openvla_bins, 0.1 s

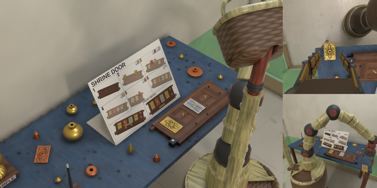R 523 -69 2048, -2 73 68, -70 48 -53, 71. Base. Camera 1422, 1 -73 -69

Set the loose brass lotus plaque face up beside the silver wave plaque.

128 132 131 128 127 127 138 128 128 128
